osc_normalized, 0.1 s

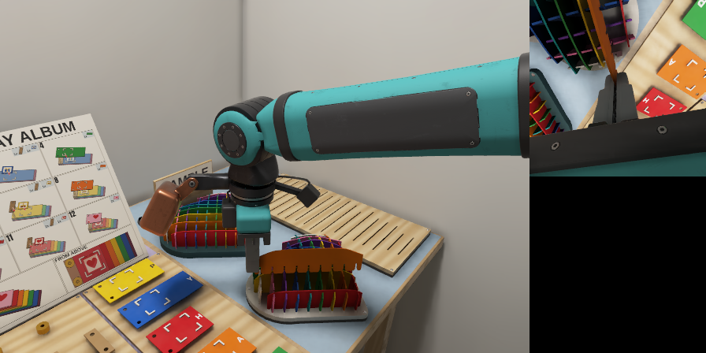R 402 441 80, 0 -2 -100, -100 -4 0, 1. Base. Camera -108 450 482, 90 -4 -44, -3 -100 3

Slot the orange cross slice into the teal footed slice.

[-0.002, 0.000, -0.001, 0.000, 0.000, 0.000, 1.00, 0.000, 0.000, 0.000]
